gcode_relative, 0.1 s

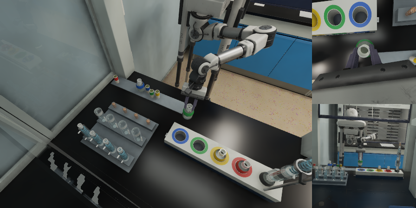R 710 159 186, 33 5 -94, 16 -99 0, 29. Base. Camera 1169 265 862, -47 -32 -82, -51 86 -4

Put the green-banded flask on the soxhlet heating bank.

G91 G1 X16.8 Y16.0 Z2.3 A0.1 B-0.1 C0.9 S24.4
